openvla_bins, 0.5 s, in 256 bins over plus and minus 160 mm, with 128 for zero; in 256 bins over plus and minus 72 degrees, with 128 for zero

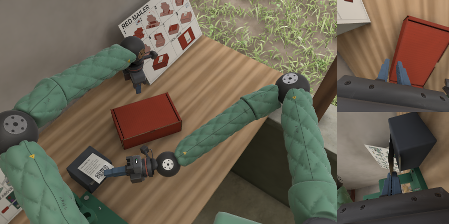R -207 211 1146, -99 15 -2, 7 58 81, 0. L -122 -94 1312, 0 58 81, 37 75 -54, 20. Base. Camera 1149, 0 -59 -81

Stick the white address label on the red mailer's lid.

155 70 121 128 137 138 0 128 128 128 128 128 128 45 128 128 128
